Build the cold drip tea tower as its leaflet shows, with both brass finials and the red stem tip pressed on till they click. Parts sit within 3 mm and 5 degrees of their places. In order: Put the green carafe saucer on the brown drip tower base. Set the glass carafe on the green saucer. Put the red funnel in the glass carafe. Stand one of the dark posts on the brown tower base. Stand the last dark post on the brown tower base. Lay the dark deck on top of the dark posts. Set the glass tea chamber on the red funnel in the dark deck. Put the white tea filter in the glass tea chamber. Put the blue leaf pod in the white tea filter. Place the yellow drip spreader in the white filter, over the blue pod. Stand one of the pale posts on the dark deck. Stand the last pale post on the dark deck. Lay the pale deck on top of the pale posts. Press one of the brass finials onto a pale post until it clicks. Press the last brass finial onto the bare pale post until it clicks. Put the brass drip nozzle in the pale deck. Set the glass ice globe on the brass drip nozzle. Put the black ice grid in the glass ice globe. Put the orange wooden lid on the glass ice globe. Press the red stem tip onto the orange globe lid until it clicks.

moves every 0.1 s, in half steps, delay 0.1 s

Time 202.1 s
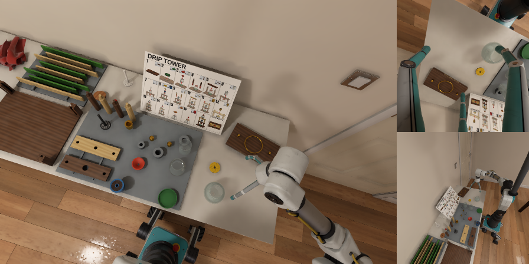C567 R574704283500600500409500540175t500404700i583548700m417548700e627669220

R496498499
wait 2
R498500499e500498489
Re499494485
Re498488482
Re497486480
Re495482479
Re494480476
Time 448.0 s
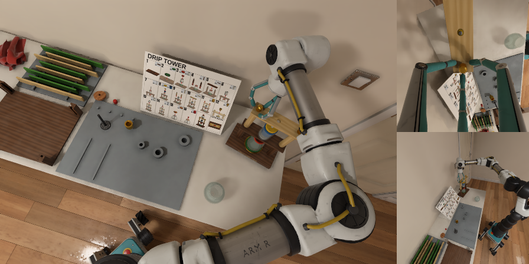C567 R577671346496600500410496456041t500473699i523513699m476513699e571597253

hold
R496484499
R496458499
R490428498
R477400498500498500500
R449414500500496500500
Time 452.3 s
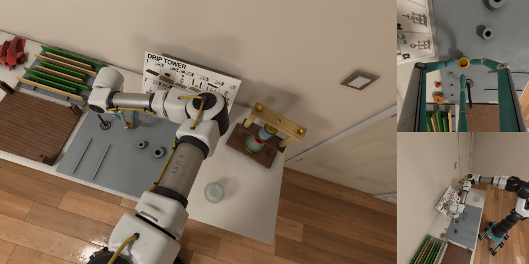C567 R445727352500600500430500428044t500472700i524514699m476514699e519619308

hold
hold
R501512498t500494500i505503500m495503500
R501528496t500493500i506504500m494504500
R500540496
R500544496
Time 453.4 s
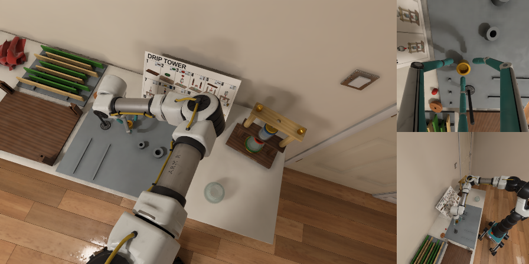C567 R446736352500600500430500428057t500465700i530518699m470518699e517623309

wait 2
Rt500506500i496497500m505497500
Rt500511500i491494500m509494500
Rt500512500i490494500m510494500
Rt500512500i490494500m510494500
Rt500505500i496498500m504498500
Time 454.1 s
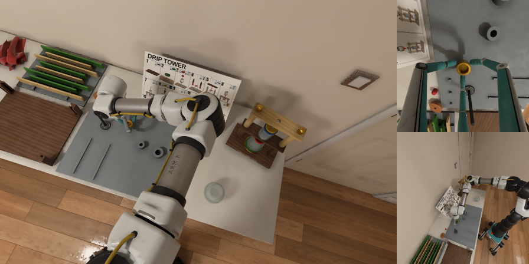C567 R446736352500600500430500428037t500476700i522512699m478512699e517623309

Rm503499499
Rt500505498i492496497m508495497
Rt500510496i487493495m514492495
hold
hold
Rt500508498
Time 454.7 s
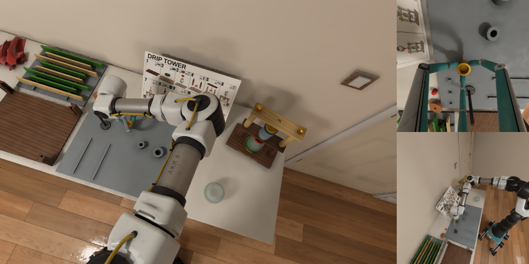C567 R446737352500600500430500428031t500481699i520511699m480511699e517623309

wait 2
R500478496
R500460496
R499448497
R499450497
R501464498
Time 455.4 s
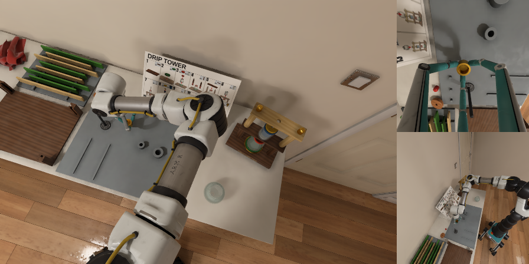C567 R445732352500600500430500428031t500480699i520511699m480511699e518622309

hold
Ri487495497m514493496
hold
R500494496
hold
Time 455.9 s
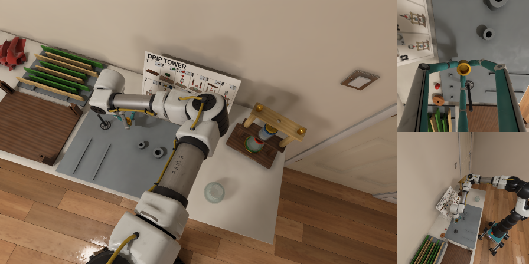C567 R446729352500600500430500428031t500481699i520512700m480512700e519620308

R504494495
R521482495
R543468493500504500500
R574450489500508500500
R599436486500510500500
R617426484499512502500
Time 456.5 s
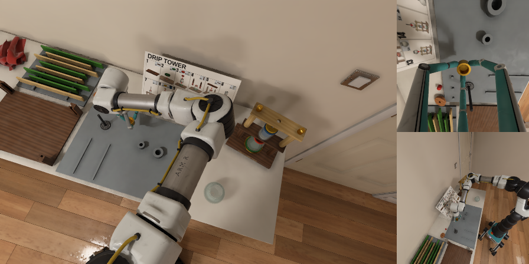C567 R451725351500600500429500429031t500481699i520512700m480512700e524618306

R624420482497512501500t500507498i486494495m514494495
R628416483498512499500
R628416482498512499500
R628416483500512500500
R628416483500512500500
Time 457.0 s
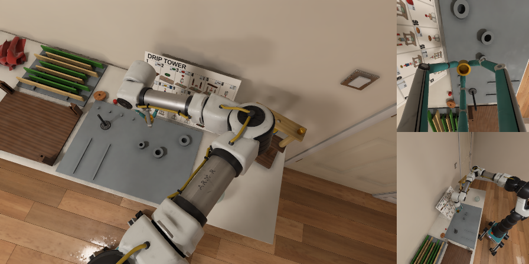C567 R474711349499600500424499435031t500481699i519511699m480512699e543609294

R628418482500514500500e576466417
R628416483498514499500
R628418482498514499500
R628418482498512499500
R628418482498512499500
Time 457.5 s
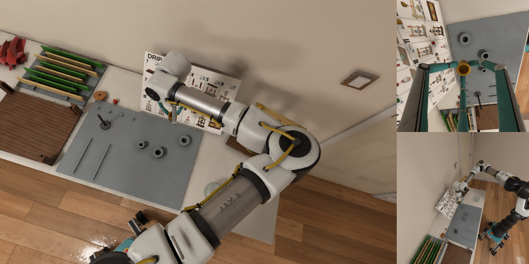C567 R499695346499600500418499442031t500481699i519511699m480512699e558601278

R628418482500512500500
R628416483499514502500e539486425
R628416483500514500500e532488431
R628416482498514499500e528492436
R628416482498512499500e523494443
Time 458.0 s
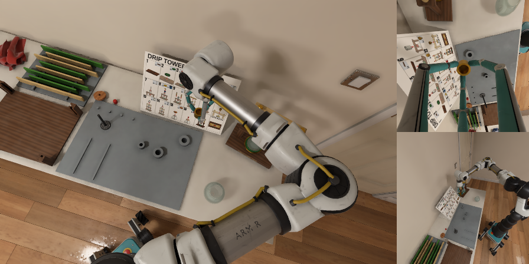C567 R524680343498600499414498449031t500481699i519511699m480512699e567597261

R628416482498512499500
R628418483500512500500
R628418483500514500500i486496496m514494496
R628420483500514500500
R630424482498514499500
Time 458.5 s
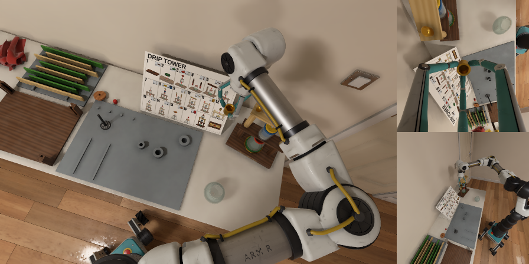C567 R549665341498600499410498457031t500481699i519512699m480512699e572595250

R635434482498514499500
R639456481500514500500
R639482481500514500500e501504498
R635510482500514500500
R623528484500512500500
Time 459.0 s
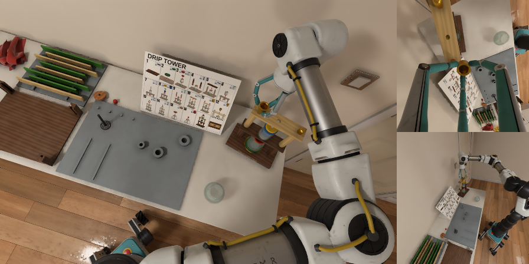C567 R576654338497600499406497466031t500481699i519512699m480512699e573592245

R599534487501510498500
R572528490501508498500
R543516493
hold
R505500498
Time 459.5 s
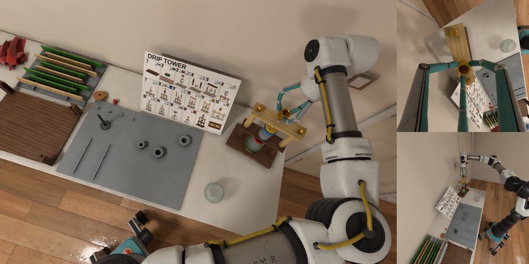C567 R595660336496600499404496472031t500481699i519512699m480512699e573594246

hold
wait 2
Rt500506499i487494496m515494496
hold
R492496499
hold
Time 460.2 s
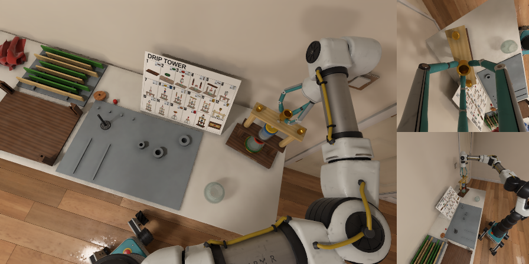C567 R596660335497600499404497472031t500481699i519511699m480512700e573594246

hold
hold
hold
R494500498501500498500
R494504498
R492508497501500496500
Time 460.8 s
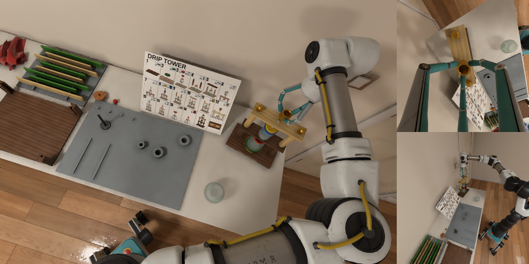C567 R596661336497600499404497472031t500481699i519511699m480512700e573594245

R494510498
R494514498
R496516499503500499500
R496524499
R496530499
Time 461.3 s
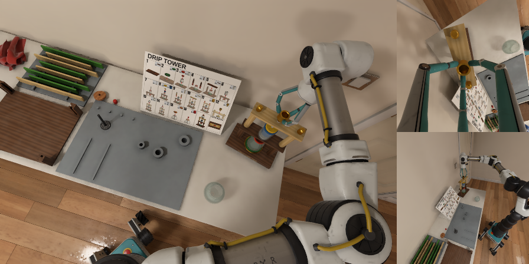C567 R595663336499600500404499472031t500481699i519511699m480512700e573595244

R496532499
R496526499
R496516499
hold
hold
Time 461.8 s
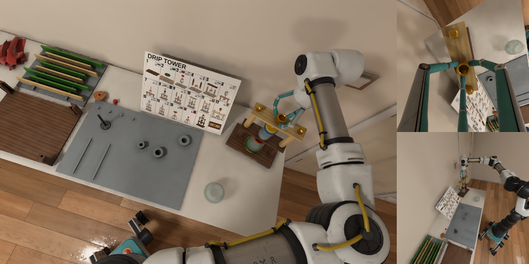C567 R595669336499600500404499472031t500481699i519511699m480512700e574596244

Ri486496496m515494495
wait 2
R496500499t500503499i493498498m508497498
Rt500500501i500499500m500500501
Rt500499500i501500500m499500500
Rt500498500i501501500m499501500
Rt500498499i502502500m499501499
Rt500497500i502502500m498502500
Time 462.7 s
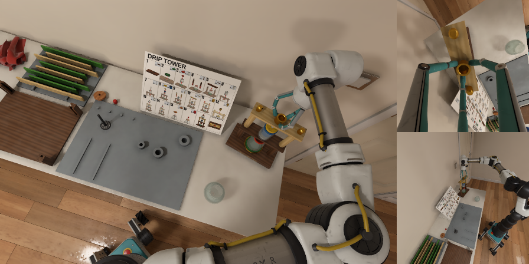C567 R595670336499600501404499472035t500478700i521512699m478513700e574596244

Rt500491500i507504500m493504500
Rt500488500i508505500m492505500
Ri506503500m495503500
hold
hold
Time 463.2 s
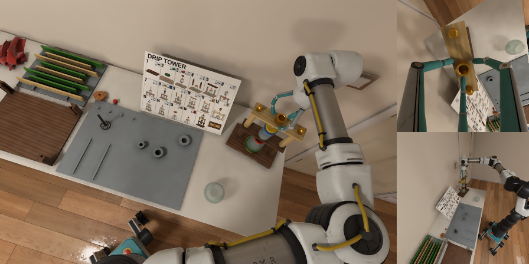C567 R595670336499600501404499472057t500465699i530517699m470518700e574596244

hold
R496484499
R496460499
R492430493500498500500
R481404482
R463416461500494500500
R441460435500488500500e511498442
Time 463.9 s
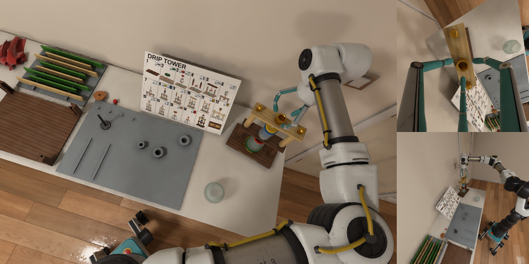C567 R594662335499600501404499472057t500465699i530517699m470518700e574594243

R423510414498486499500e514510418
R416550405498484499500e514524411
R414572404498484499500
R417586407499484502500
R418594410499484502500
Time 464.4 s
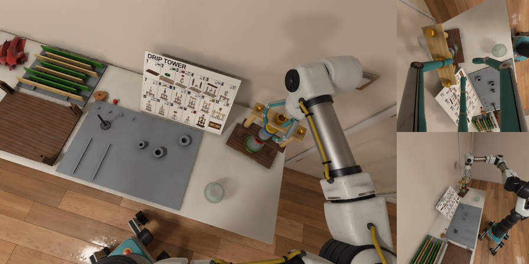C567 R582662320500600500407500464057t500465699i530517699m470518700e576594227

R421598413499486502500
R421600415499486502500e498528435
R422600416500486500500e496518441
R426596419500486500500e491452462
R429590422500486500500e485396490
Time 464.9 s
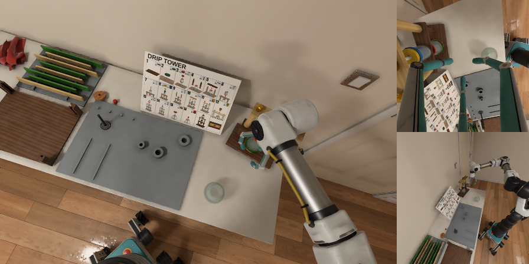C567 R567681304500600500411500455057t500465699i530517699m470518700e576598211

R432584426499488502500e482382515
R430586425499488502500e480390531
R430592423499488502500e481408551
R431592421500486500500e481416570
R432586424500486500500e481434580
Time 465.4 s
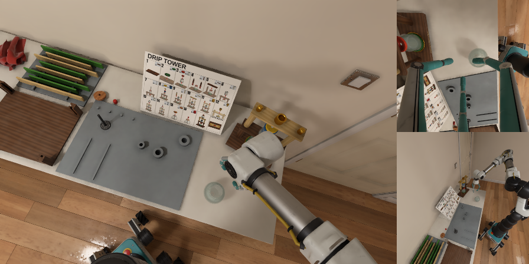C567 R554699289500600500415500447057t500465699i530517699m470518700e572579212

R441570435e484454577
R454554451501492503500e489474564
R471532470
hold
R492504493
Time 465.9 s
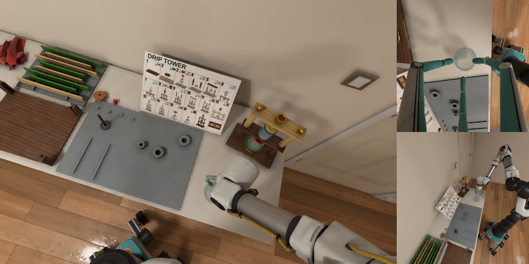C567 R544713278500600500419500441057t500465699i530517699m470518700e570569224

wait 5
R498500499
hold
hold
R498498499
hold
hold
R498520499t500494500i505503500m495503500e501510532
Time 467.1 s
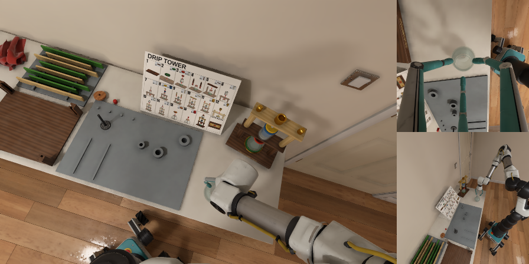C567 R544714277500600500419500441057t500465699i530517699m470518700e570569224

R498542499t500490500i509505500m491505500e504518553
R496554499e503522567
R497548501e502520565
R496532499e499512549
Re498508529
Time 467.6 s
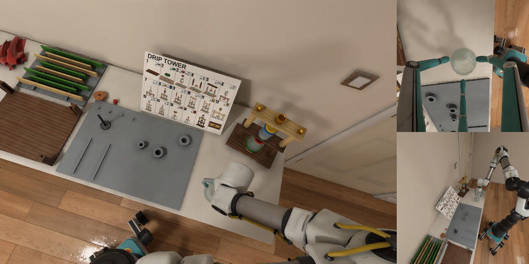C567 R544722277500600500419500441077t500455699i539522699m462523700e570572231

hold
hold
hold
hold
Rt500506500i495497500m505497500
Rt500511500i490495500m510494500
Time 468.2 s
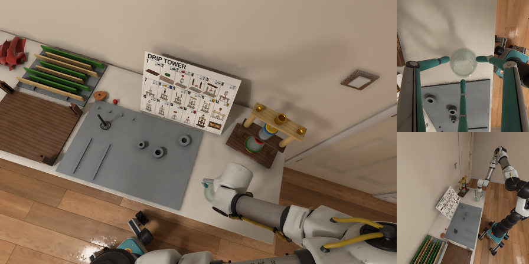C567 R544723277500600500419500441076t500456699i539522699m462523700e570572234

Rt500512500i490494500m510494500
Rt500512500i490494500m510494500
Rt500502499i497498499m504498499
Rt500504498i491495497m509495497
Rt500510497i485491495m516491495
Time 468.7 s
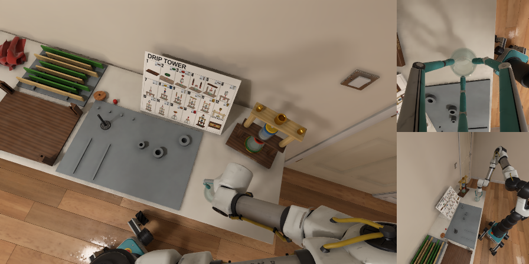C567 R544723277500600500419500441053t500468699i529516699m471517700e570572234

Rt500512497i483491495m517490495
Ri483492496m516491496
hold
hold
R496478499
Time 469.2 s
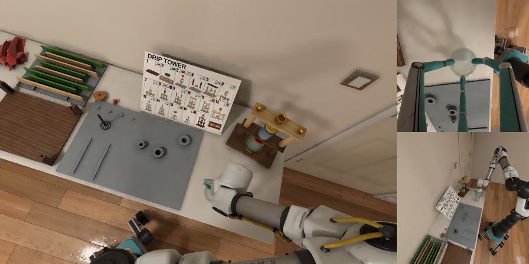C567 R544723277500600500419500441051t500469698i528516699m472516699e570573234

R496460499
R496450499e481454499
R496450499e481456499
R498464499e487470501
Re492484505
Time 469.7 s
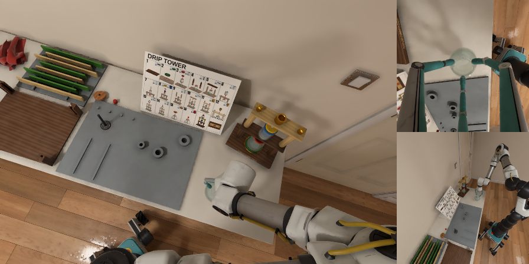C567 R544716277500600500419500441051t500469698i528516699m472516699e568567233

hold
hold
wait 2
Re486484538
Re473470560
Re464460580
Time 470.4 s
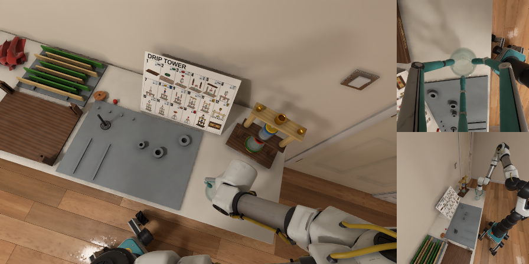C567 R544715277500600500419500441051t500469698i528516699m472516699e567564233

Re458462585
Re459468581
Re462474573
Re464480568
Re467484560
